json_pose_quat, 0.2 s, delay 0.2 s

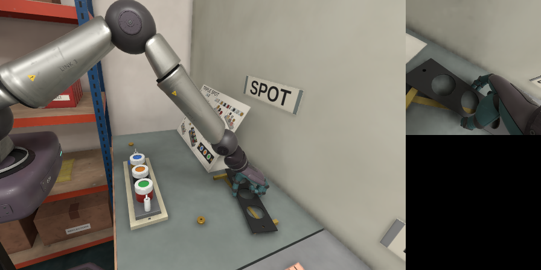R 696 -94 23, 0 0 -100, 97 -26 0, 73, tips 15 2 124, 24 90 126, 6 90 125, -10 41 66, -21 39 60. Base. Camera 320 -479 472, 40 81 -43, 91 -40 7
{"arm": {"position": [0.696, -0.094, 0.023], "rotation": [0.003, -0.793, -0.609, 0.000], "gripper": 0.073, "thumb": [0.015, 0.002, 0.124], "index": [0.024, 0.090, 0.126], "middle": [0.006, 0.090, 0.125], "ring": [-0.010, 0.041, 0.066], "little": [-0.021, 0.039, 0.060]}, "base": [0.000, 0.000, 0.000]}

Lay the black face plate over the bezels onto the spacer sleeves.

{"arm": {"position": [0.694, -0.094, 0.023], "gripper": 0.055, "thumb": [0.017, 0.034, 0.121], "index": [0.023, 0.077, 0.126], "middle": [0.006, 0.075, 0.123], "ring": [-0.010, 0.041, 0.063], "little": [-0.020, 0.039, 0.057]}}
